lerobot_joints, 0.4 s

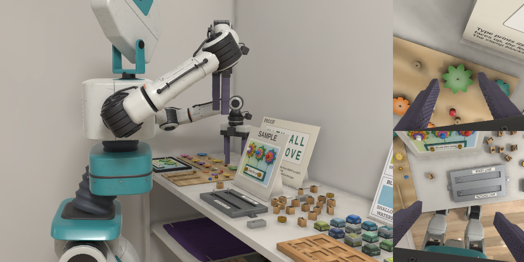R joints 122 6 -83 82 -59 103 -99, 371 31 304, 0 0 -100, 0 -100 0, 128. L joints 58 49 -44 80 66 -106 63, 519 388 34, 0 0 -100, 69 -72 0, 69. Torso joints 298. Base. Camera 59 -1370 448, 16 98 -15, 99 -16 0
{"right_j1.pos": 122.4, "right_j2.pos": 5.9, "right_j3.pos": -83.5, "right_j4.pos": 81.8, "right_j5.pos": -58.8, "right_j6.pos": 103.0, "right_j7.pos": -98.5, "right_grip.pos": 100, "left_j1.pos": 58.3, "left_j2.pos": 49.4, "left_j3.pos": -43.8, "left_j4.pos": 80.5, "left_j5.pos": 65.9, "left_j6.pos": -105.9, "left_j7.pos": 63.0, "left_grip.pos": 54, "t1.pos": 298.4, "forward.pos": 0.0, "left.pos": 0.0, "turn_left.pos": 0.0}

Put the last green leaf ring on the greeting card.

{"right_j1.pos": 122.4, "right_j2.pos": 5.9, "right_j3.pos": -83.5, "right_j4.pos": 81.8, "right_j5.pos": -58.8, "right_j6.pos": 103.0, "right_j7.pos": -98.6, "right_grip.pos": 100, "left_j1.pos": 57.4, "left_j2.pos": 49.5, "left_j3.pos": -43.8, "left_j4.pos": 80.4, "left_j5.pos": 65.6, "left_j6.pos": -104.9, "left_j7.pos": 63.0, "left_grip.pos": 54, "t1.pos": 298.4, "forward.pos": -0.1, "left.pos": 0.0, "turn_left.pos": 0.0}
